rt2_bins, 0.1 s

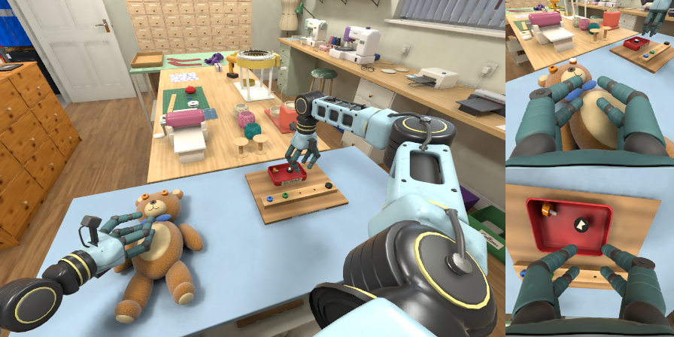R 418 -595 84, -4 2 -100, -37 -93 0, 32, tips 19 -24 132, 19 24 131, -19 24 131, -19 -24 131. L 523 -86 118, 39 -85 -34, -91 -42 0, 19, tips 19 18 131, 19 -18 131, -19 -18 131, -19 18 131. Base. Head -44 39. Camera 115 -61 553, 55 -54 -64, -70 -72 0

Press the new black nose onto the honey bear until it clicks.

0 113 125 128 128 128 140 181 128 128 128 128 128 128 128 128 128 128 128 128 128 128 128 128 128 128 210 128 128 128 128 128 128 128 128 128 128 128 128 128 128 128 128 128
